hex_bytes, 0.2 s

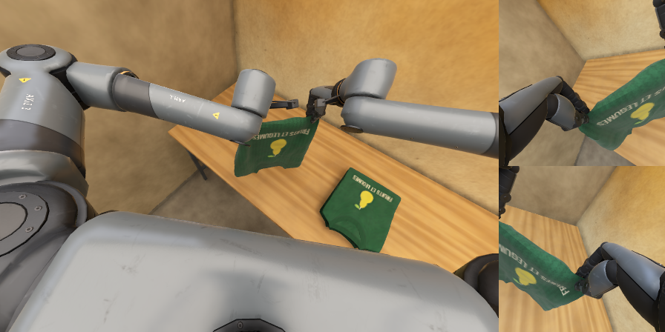R 206 410 403, 0 100 0, -17 0 99, 2, tips 15 35 124, 24 53 126, 6 54 125, -13 50 122. L 5 409 373, 0 100 0, 18 0 -98, 0, tips 15 -37 124, 24 -51 125, 6 -52 125, -13 -47 121. Base. Head 9 62. Camera 862, 0 88 47, 100 0 0

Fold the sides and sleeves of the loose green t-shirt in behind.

800800800800800800FFF800800800800800800800800800800800800800800800800800800FFF8008008008008008008008008008008008007858066AE800800
